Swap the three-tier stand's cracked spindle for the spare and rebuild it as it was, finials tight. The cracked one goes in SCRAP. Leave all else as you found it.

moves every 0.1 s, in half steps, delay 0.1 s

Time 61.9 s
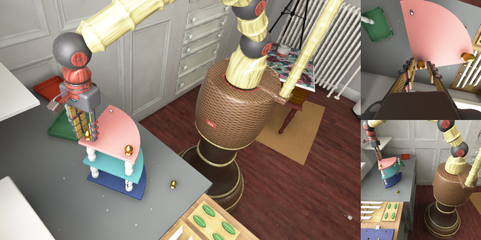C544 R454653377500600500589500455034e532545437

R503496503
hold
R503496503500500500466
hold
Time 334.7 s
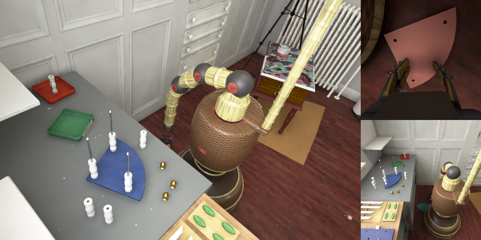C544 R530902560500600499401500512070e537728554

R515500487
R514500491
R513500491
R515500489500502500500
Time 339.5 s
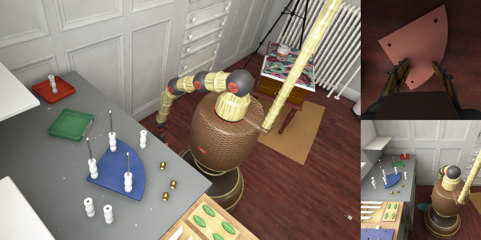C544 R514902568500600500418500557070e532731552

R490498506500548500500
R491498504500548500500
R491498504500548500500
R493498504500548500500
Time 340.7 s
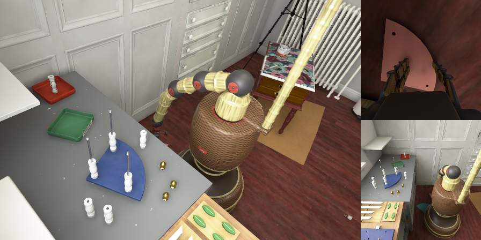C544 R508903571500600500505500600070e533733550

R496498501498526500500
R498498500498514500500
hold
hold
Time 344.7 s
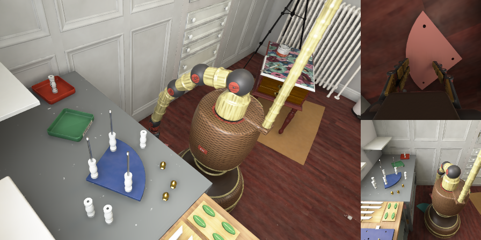C544 R505898565500600500539500408070e531729545

R516498483500588500500
R514496483500582500500
R513498487498568500500
R513500489498554500500
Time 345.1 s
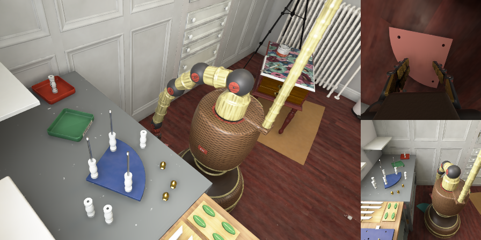C544 R508898562500600500481500402070e530727545

R507506496500534500500
R503514495500518500500
R500518498
R500516498500502500500
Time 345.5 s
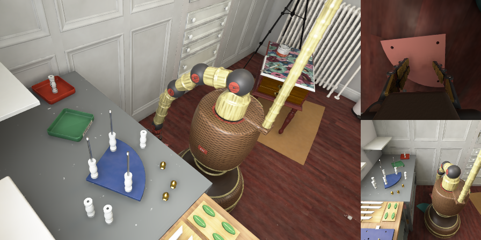C544 R509900561500600499460499408070e531729544

R500512502
R500510500
R500506500
hold
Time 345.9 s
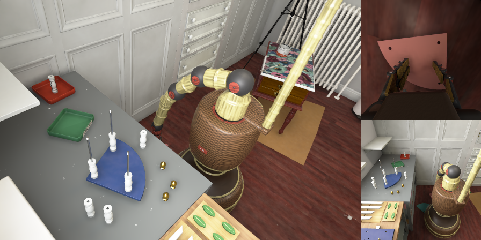C544 R509903561500600500460500408070e533733543

hold
R502504500500496502500
R502504500500490502500
R502504500500482500500
R502504500500474500500
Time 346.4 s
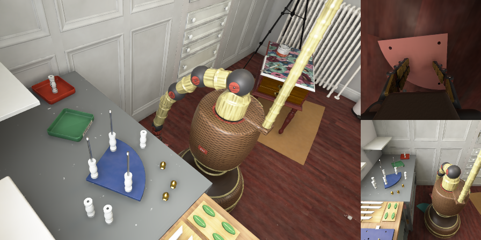C544 R510903561500600500462500407070e533733543

R504504501500466502500
R506504499500462500500
R504504501500458500500
R504504499498456500500
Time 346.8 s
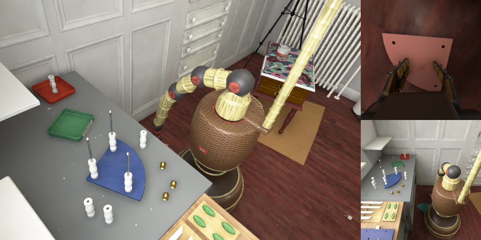C544 R509903562500600500481500402071e533733543

R504504499500456500500
R504504499500456502500
R504504501498456500500
R508504502500456500500
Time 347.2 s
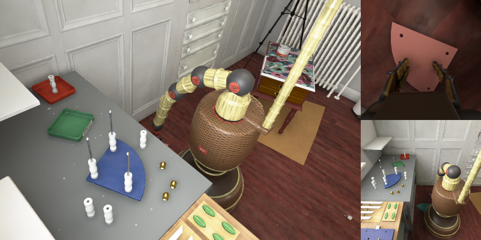C544 R510903562500600500510500401071e533733543

R504504501500456500500
R504504499500458500500
R504504499500458500500
R506504499498458500500
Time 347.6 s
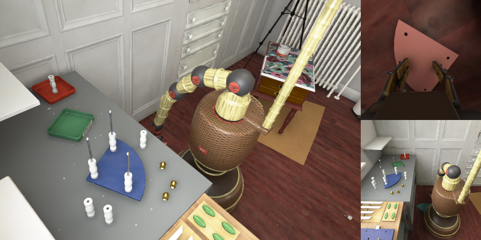C544 R510903563500600500539500408071e534733544

R506504499498458500500
R504504499500458500500
R504504499500456500500
R504504499500456500500
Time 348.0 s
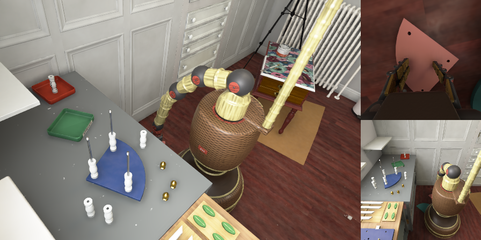C544 R511903563500600500563500422071e534733544

R504504501500456500500
R506504501500458500500
R506504501500458500500
R506504501500458500500
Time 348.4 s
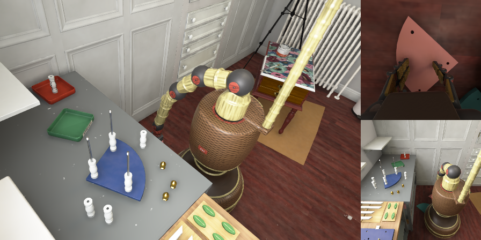C544 R511903563500600500583500444071e534733544

R504504499500458500500
R506504501500458500500
R504504501500458500500
R504504501500458500500
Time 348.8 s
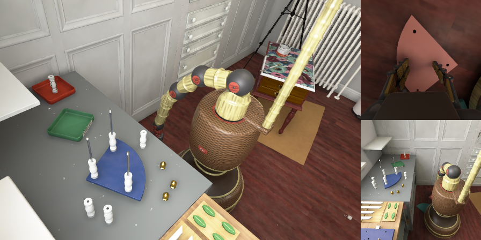C544 R512903564500600500595500469070e534733545

R504504501500456500500
R506504501500456500500
R506504501500456500500
R506504499500458500500
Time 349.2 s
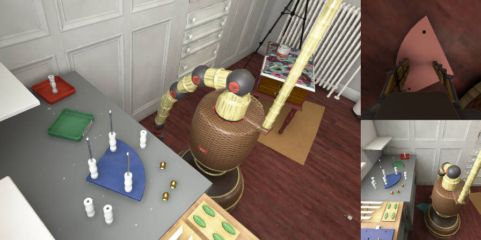C544 R512903564500600500600500494071e535733545

R504504501500456500500
R504504501500456500500
R504504501500456500500
R504504501500458500500
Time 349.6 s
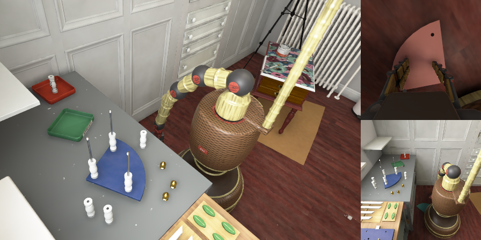C544 R513903565500600500597500526070e535733546

R504504501500460500500
R502504500500462500500
R502504500500468500500
R502504500500474500500
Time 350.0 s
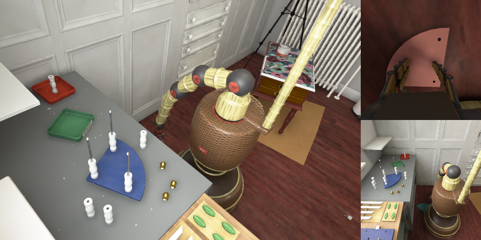C544 R513903565500600500586500551071e536733546

R504504499500482500500
R502504499500488500500
hold
hold
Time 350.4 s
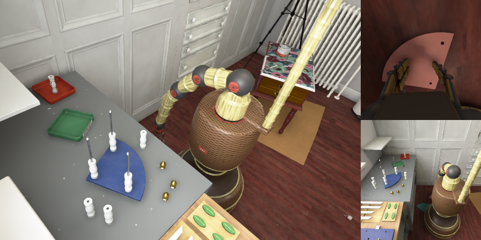C544 R513903566500600500579500561071e536733546

hold
R502494499500498500539
R503484497
R500472498500506500500
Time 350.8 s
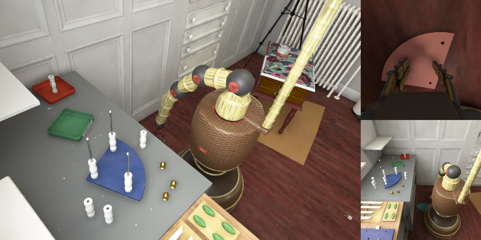C544 R514902565500600500578500562070e536733546

R498468501500518500500
R498478501500538500500
R500494498500558500500
R497500497500578500500
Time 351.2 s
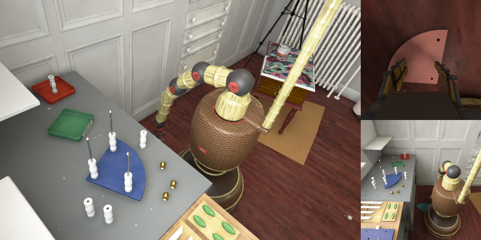C544 R514898565500600500588500548086e533727548

R497500497500590500500
R497498495500596500500
R499500494500596500500
R499500496500596500500
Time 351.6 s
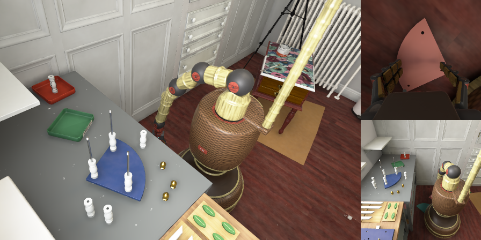C544 R513899564500600500599500487110e533728547

R499502496500596500500
R497500495500596502500
R498500493500592500500
R499500496500580500500
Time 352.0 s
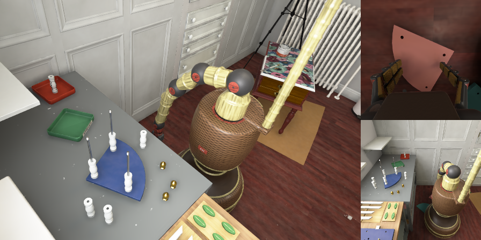C544 R513899563500600500570500429110e533729547

R499502498500566500500
R500506498500546502500
R498512500500528500500
R500516498500514500500
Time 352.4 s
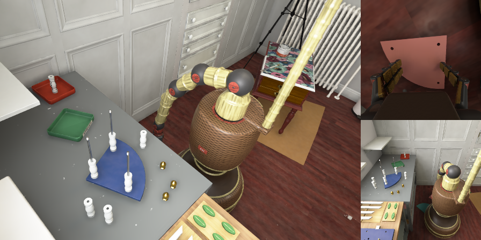C544 R512901563500600500535500406110e533730546

R500516500
R500514500
R500512500
hold
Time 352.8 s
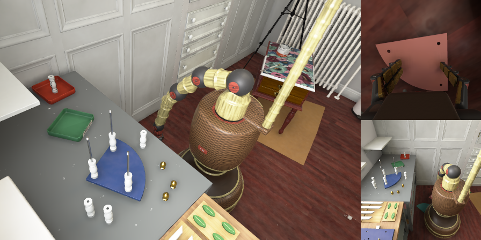C544 R512904563500600499531499405110e535734544

hold
hold
R502502500500490500500
R502502500500480500500
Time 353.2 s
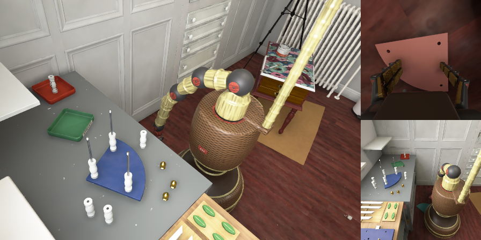C544 R512905563500600500531500405110e535735544

R502502500500470500500
R502502499500462502500
R502502500500458502500
R504502501500458500500
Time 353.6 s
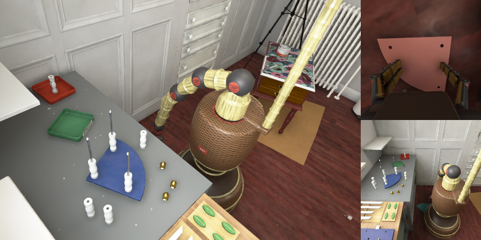C544 R512905563500600500551500414110e535735544

R504502501500458500500
R504502499500458500500
R504502499500458500500
R502502499500458500500
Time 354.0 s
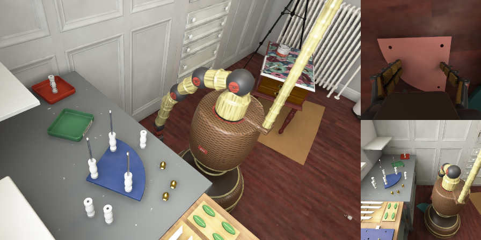C544 R512905564500600500573500431110e536735544

R502502499500458500500
R502502500500458500500
R504502501500456502500
R504502501500456502500
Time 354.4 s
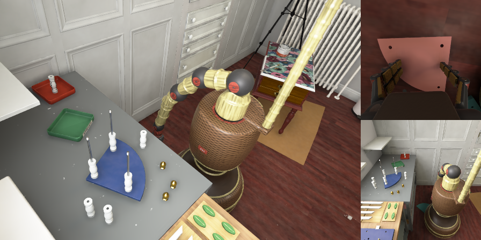C544 R512905564500600500589500454110e536735544

R504502499500458500500
R502502500500458500500
R502502499500458500500
R504502499500458500500
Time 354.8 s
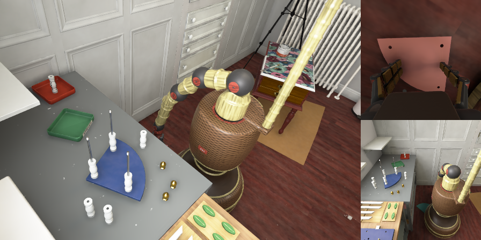C544 R513905564500600500598500481110e536735544

R502502499500456500500
R504502501500456500500
R502502500500456500500
R504502499500456500500
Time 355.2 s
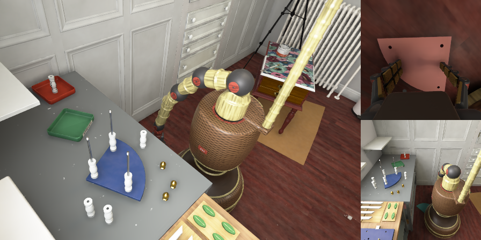C544 R513905565500600500600500510110e536735544

R502502499500456500500
R504502499500458500500
R502502500500458500500
R502502500500458500500
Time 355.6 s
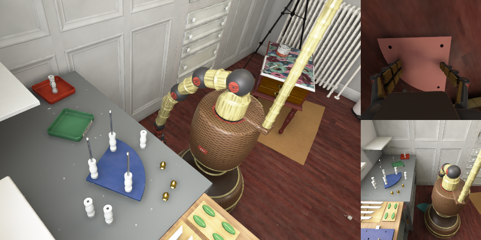C544 R513905565500600500594500534110e537736545

R502502500500458500500
R504502501500460500500
R504502499500466500500
R502502499500476500500
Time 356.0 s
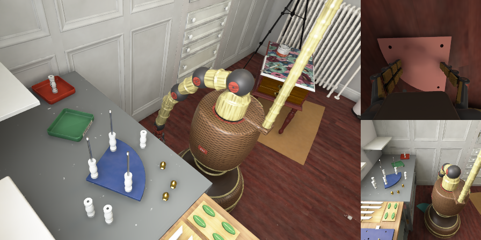C544 R513905566500600500579500561110e537736545

R500502498500486500500
hold
hold
hold
B496496500
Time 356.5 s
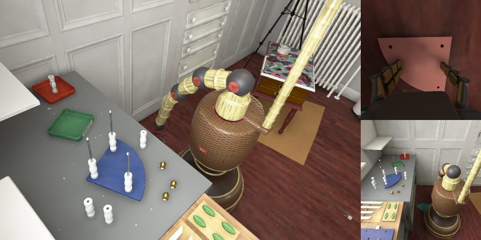C544 R513905566500600500574500567110e537736545

B489490500
B481482500
B475476500
R502502499 B469470500
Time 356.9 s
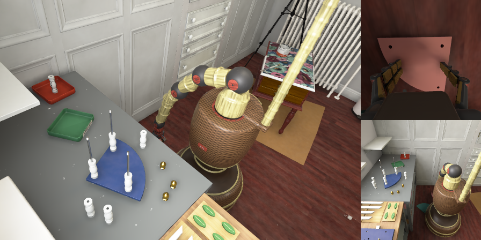C544 R513905572500600500574500567110e537736550

B465466500
B462464500
B462464499
B464466499
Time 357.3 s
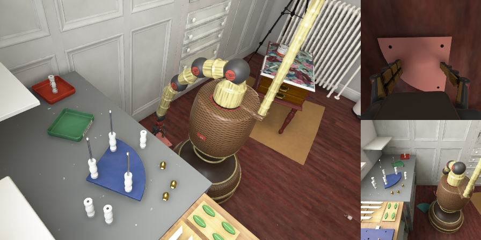C544 R513905592500600500574500567111e536736568

B468469500
B473474500
B480481500
B487488500
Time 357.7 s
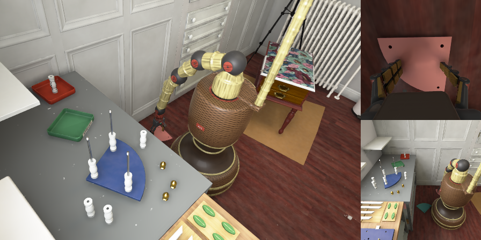C544 R513905609500600500574500567111e536735587

B495493500
B499489500
B501478500
B500464500
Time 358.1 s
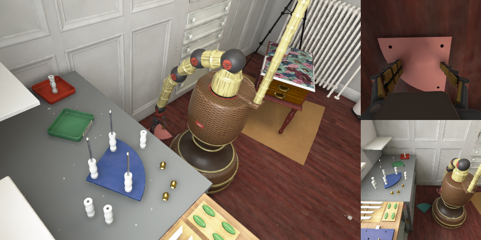C544 R511905613500600500574500567110e535736592

B500455500
B500452500
B500457501
B500467500
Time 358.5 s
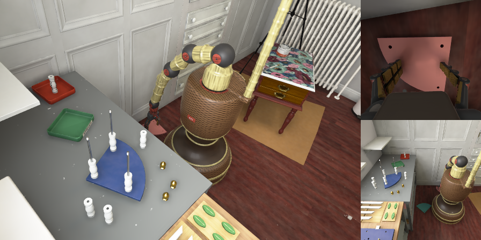C544 R500905624500600500574500567110e524736603

B500481500
hold
hold
hold
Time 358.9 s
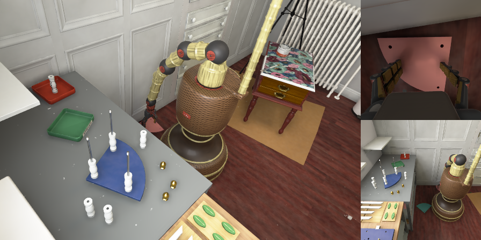C544 R493905630500600500574500567110e517735610

hold
R497498503501498502500
R492498506503496503500
R489498510503496505500
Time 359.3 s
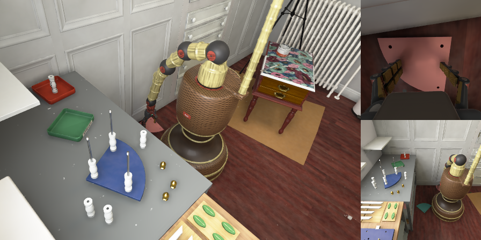C544 R493905630500600500574500568110e517735609

R489498510503496505500
R489498512505496505500
R484496515507494506500
R487498511505494505500e511508490
